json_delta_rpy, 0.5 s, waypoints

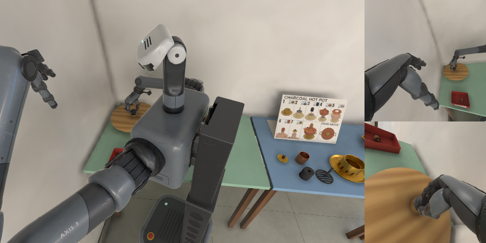R 519 -377 853, -1 -1 -100, 56 83 -1, 27, tips 17 25 123, 25 69 125, 6 68 124, -13 40 65. L 362 150 1380, 0 -33 -94, -77 61 -21, 96, tips 17 13 122, 29 -106 123, 6 -107 125, -18 -107 121. Base. Camera -134 415 1678, 25 -69 -68, -92 -38 5

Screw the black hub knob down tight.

{"right": {"position": {"x": -0.2, "y": -0.2, "z": -0.8}, "rotation": {"roll": 0.0, "pitch": -0.5, "yaw": -45.0}, "grip": 0.12, "thumb": {"thumb_x": 1.9, "thumb_y": 19.7, "thumb_z": -5.8}, "index": {"index_x": -1.0, "index_y": -10.1, "index_z": -2.2}, "middle": {"middle_x": 0.0, "middle_y": -10.0, "middle_z": -3.1}, "ring": {"ring_x": -0.1, "ring_y": 0.0, "ring_z": -5.9}}, "left": {"position": {"x": -0.2, "y": -0.1, "z": 0.1}, "thumb": {"thumb_x": -0.1, "thumb_y": 0.0, "thumb_z": 0.0}}}
